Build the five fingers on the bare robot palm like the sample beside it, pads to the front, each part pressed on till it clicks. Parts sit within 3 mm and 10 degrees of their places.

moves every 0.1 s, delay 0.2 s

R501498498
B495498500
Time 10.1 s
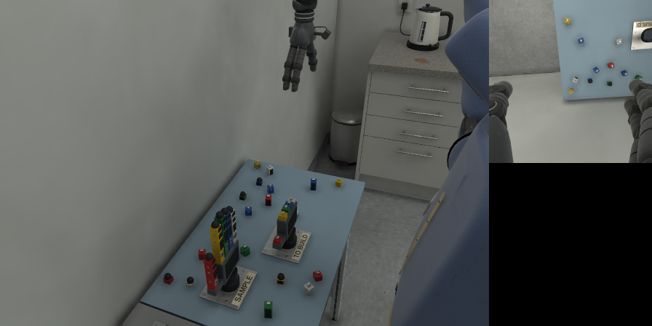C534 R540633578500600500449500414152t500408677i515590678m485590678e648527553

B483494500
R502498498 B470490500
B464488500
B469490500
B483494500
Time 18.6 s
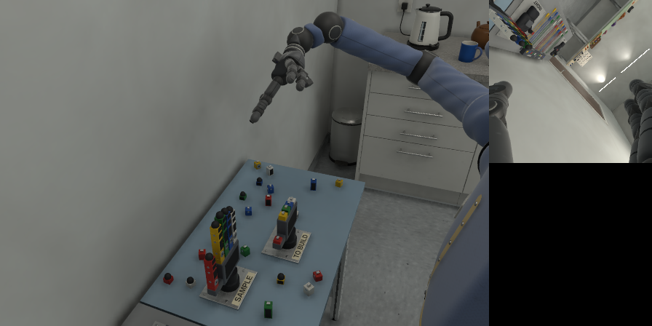C534 R513615494467527410555428458152t500408677i515590678m485590678e645636592

R495494469502495501500e479488497
R496495470502495500500e480486497
R496495471503495500500e479484497
R496496472503496500500e481485496
R497497473502496500500e483487495
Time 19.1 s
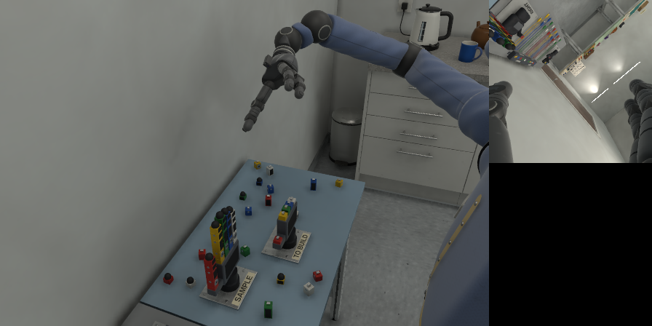C534 R509612478477530408560430462152t500408677i515590678m485590678e631628591

R499497475502496500500e485487495
R499497477503496501500e486485496
R499498478503496500500e485486495
R499498478503497500500e487487496
R499499480502497500500e489489496
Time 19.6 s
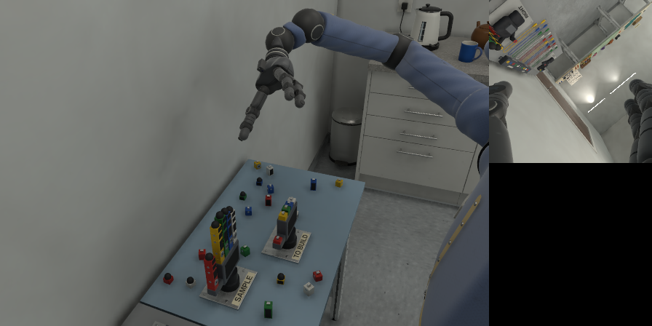C534 R507611464485535408564432464152t500408677i515590678m485590678e621619589

R500498482502497500500e490489496
R501499483502497500500e492489497
R501499484502498500500e493489496
R500500485502498500500e493491497
R500499487502498500500e494491497
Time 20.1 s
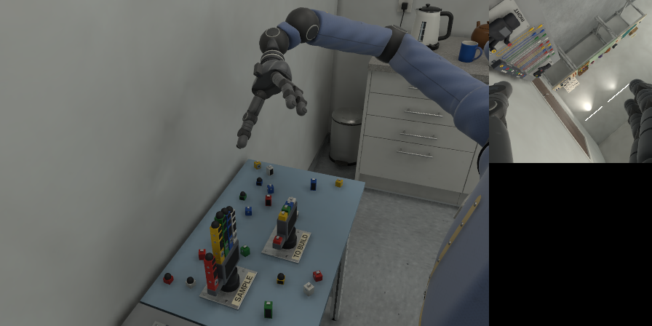C534 R507611455490539408566433465152t500408677i515590678m485590678e613612587

R501499489502498500500
R501500490502499500500
R501500491502499500500
R501499492e498495498
R500499493501499500500e500494500
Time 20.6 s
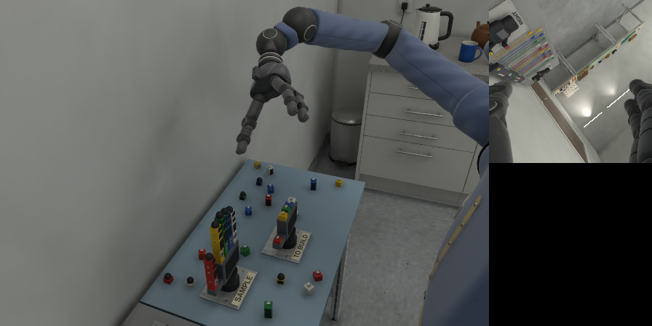C534 R507612449493542410567434464152t500408677i515590678m485590678e609607585

R500499495
R500499496
R501499497
hold
hold
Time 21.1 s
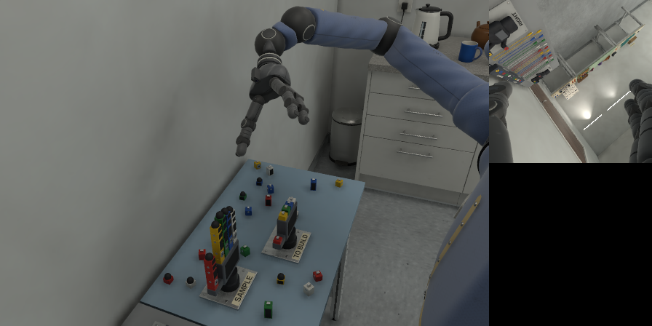C534 R507612447494543410567435465152t500408677i515590678m485590678e607605584

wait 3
R501498497
hold
R501499497
hold
hold
R499500499501499501500t500503500i500497500m500497500
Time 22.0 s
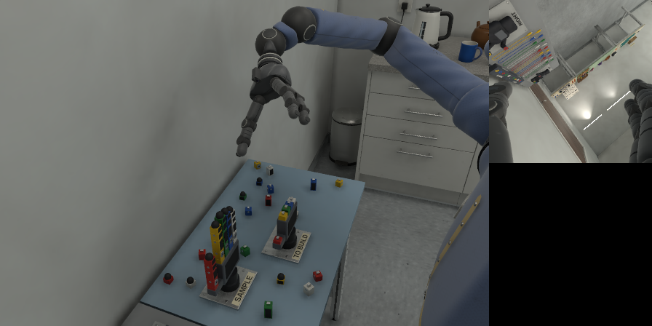C534 R507612447494543410567435465152t500408677i515590678m485590678e607605583

R498502500502498503500t500512500i500489500m500489500
R494509501505497506500i500488500m500488500
R490517503508495510500t500510499i500489499m500489499
R487524505510492513500t500508499i500490499m500490499
R485529506512490515500t500507500i500489500m500489500
R485531506513489516500t500506500i500488500m500488500e491472489
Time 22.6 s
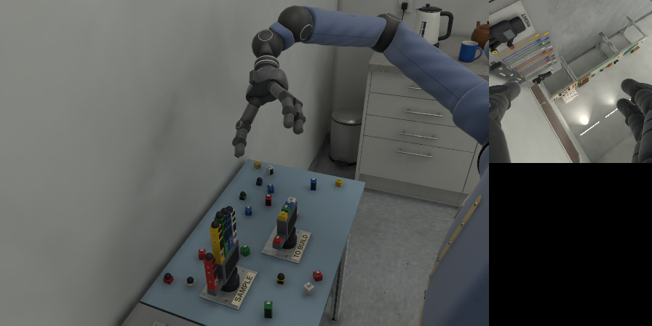C534 R504616448495548413574443464135t500420677i515578678m485578678e605601582

R485531506513489515500t500506500i500487500m500487500e489472487
R485531507513488514500t500507500i500488500m500488500e487473486
R484531506513488514500t500508500i500488500m500488500e485475485
R484532506513487514500t500508500i500488500m500488500e485476484
R485531506513486513500t500509500i500488500m500488500
